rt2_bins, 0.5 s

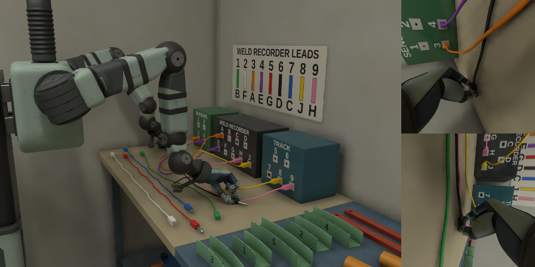R 519 -246 13, 41 -52 -75, 88 45 16, 4, tips 12 26 104, 14 49 106, 5 37 62, -8 34 55. L 535 397 11, 1 65 -76, -100 1 -1, 3, tips 12 -29 105, 13 -53 107, 6 -36 62, -9 -34 55. Base. Camera -24 -1123 466, 43 87 -24, 90 -44 0

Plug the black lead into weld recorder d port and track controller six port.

0 126 128 133 128 128 128 255 127 126 129 127 129 129 128 128 125 128 128 126 127 128 134 128 128 128 253 129 118 124 130 137 124 128 128 124 128 128 125 128 128 128
